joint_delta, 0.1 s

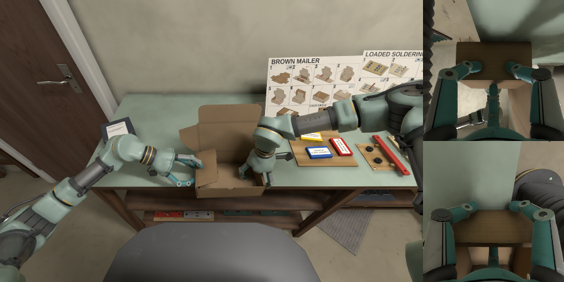R joints 92 32 -122 108 -120 73 86, 446 -168 869, 1 -3 -100, -89 46 -2, 65, tips 0 -40 147, 35 20 146, -36 21 147. L joints 32 39 -42 106 -110 74 49, 439 61 918, 3 -83 -56, 86 31 -41, 50, tips 0 33 146, 29 -16 147, -28 -16 146. Torso joints 428. Base. Head 0 49. Camera 101 0 1460, 66 0 -75, 0 -100 0

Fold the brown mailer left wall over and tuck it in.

R493487493491491504509515t500500500i500500500m479506502 L540501477525456529556510t500503500i505496500m496498500 B500500500
